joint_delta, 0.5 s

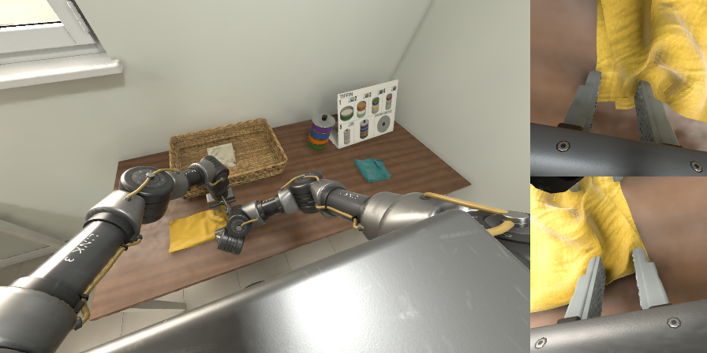R joints 47 2 -102 82 -43 -73 145, 444 24 17, 58 1 -82, 0 -100 -1, 28. L joints 68 -11 -124 41 -56 5 -29, 541 32 14, 0 3 -100, -1 100 3, 34. Torso joints 897. Base. Camera 118 -24 784, 56 -19 -81, -32 -95 0

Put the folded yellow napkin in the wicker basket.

R503492490489515508498492 L493483485466489516491492 B500500500
